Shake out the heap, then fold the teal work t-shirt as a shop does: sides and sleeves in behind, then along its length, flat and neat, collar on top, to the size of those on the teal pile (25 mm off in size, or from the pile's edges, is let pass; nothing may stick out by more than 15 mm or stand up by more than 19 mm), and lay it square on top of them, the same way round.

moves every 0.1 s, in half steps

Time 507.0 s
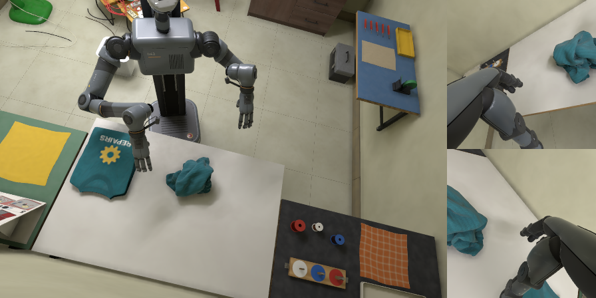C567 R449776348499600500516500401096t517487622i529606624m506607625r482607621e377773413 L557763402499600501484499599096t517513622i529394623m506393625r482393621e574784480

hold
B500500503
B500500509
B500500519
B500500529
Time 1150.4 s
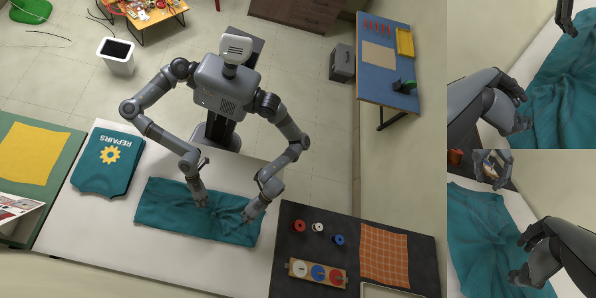C567 R514799309504599490542489410046t517515624i526578625m506578625r485578621e430752395 L568800292493599492563510577027t517475624i525432625m506432625r486432621e638782378

R494500501 B500500439
L496498500 B500500443
B500500453
B500500470
L504500500
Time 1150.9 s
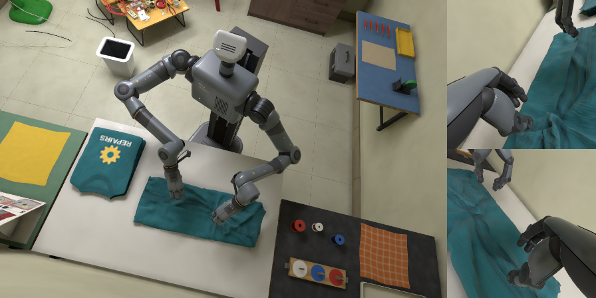C567 R487800317503599489523489403046t517515624i526578625m506578625r485578621e423752418 L536800289492600494578510562027t517475624i525432625m506432625r486432621e624782361

R504498500 L504500500
hold
R502500499
hold
hold
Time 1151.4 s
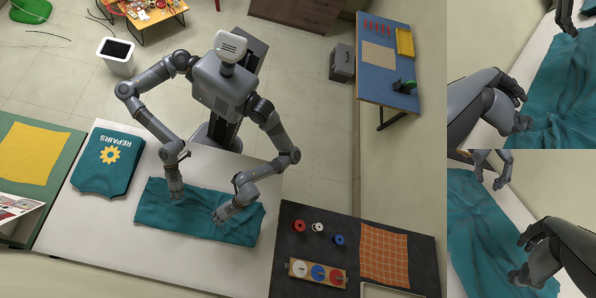C567 R487799317502599490523489403046t517515624i526578625m506578625r485578621e423752417 L536800289492599494578510562027t517475624i525432625m506432625r486432621e624782361

hold
hold
hold
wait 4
R493500504500496500500 L480500498499502498500t500502500i500498500m500498500r500498500
R482500508500490500500 L456500495499504498500t500507500i501492500m500492500r499492500
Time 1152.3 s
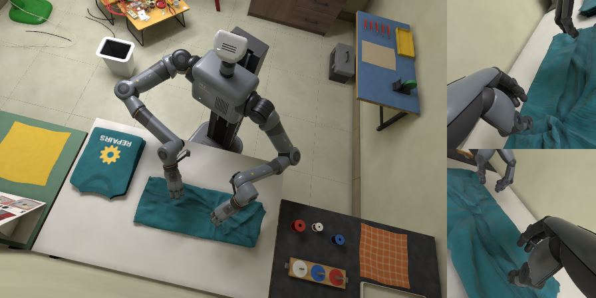C567 R486799318502599489524489404046t517515624i526578625m506578625r485578621e423752418 L535800289492600494578510561027t517475624i525432625m506431625r485431621e623782360

R472502511503486501500 L432500493498508497500t500509500i501491500m500491500r499491500
R466502513503484501500 L417500492497510495500m500493500
R466502513503482501500 L413500492497510495500
R467504514503482501500 L414500494498510497500r500499500
R469506513501482502500 L415500493498510497500
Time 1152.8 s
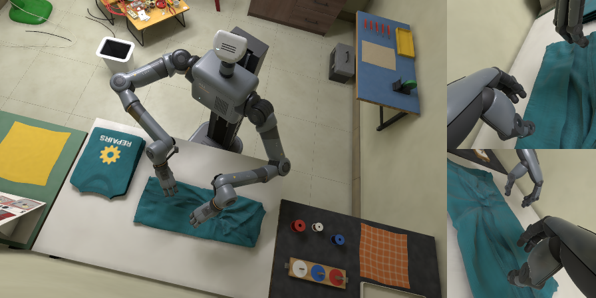C567 R477801322503600492540492409046t517515624i526578625m506578625r485578621e418747424 L511800287496600493584507553045t517484624i526423625m506422625r485422621e609782346

R469506513501482502500 L416500495497510495500
R471506514503482501500 L415502496497510495500
R471508514503482501500 L415502496498510497500
R471510514503482501500 L416502498496510498500
R471510514503482501500 L417504499495510496500
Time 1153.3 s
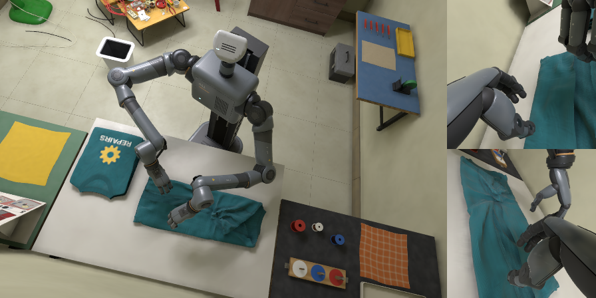C567 R469803325503600494554493416046t517515624i526578625m506578625r485578621e416744428 L489801286500600491589504545045t517484624i526423625m506422625r485422621e589781336

R473508513503482501500 L417506499497512495500
R473510513503480501500 L417506499497516495500
R475514512501480502500 L415514500496520493500
R475518512501480502500e499502503 L416522502496522493500
R476518514501480502500e500502500 L417526504496522493500
